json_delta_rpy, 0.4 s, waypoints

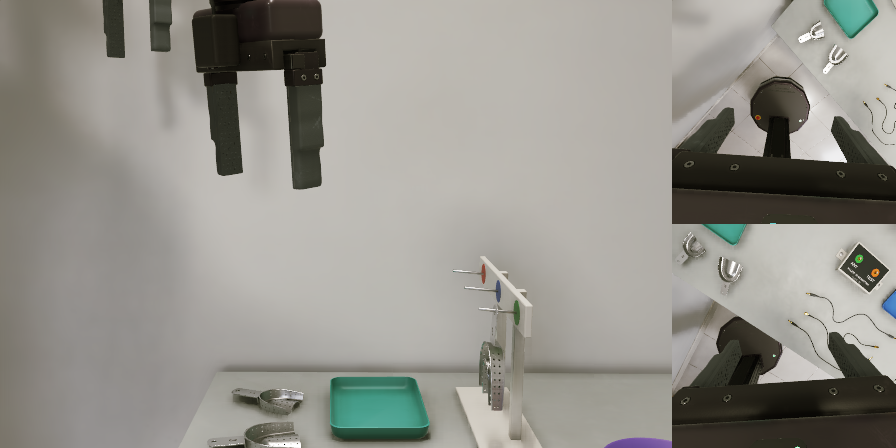R 382 -349 329, 9 3 -100, -3 -100 -3, 99. L 444 2 450, 0 0 -100, 0 -100 0, 110. Camera 59 -816 368, 64 75 -15, 76 -65 0

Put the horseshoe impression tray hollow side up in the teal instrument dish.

{"right": {"position": {"x": 65.3, "y": -19.8, "z": -83.5}, "rotation": {"roll": 5.3, "pitch": -23.6, "yaw": -12.4}, "grip": 0.41}, "left": {"position": {"x": -0.3, "y": -0.1, "z": 0.1}, "rotation": {"roll": 0.0, "pitch": -0.1, "yaw": 0.0}}}
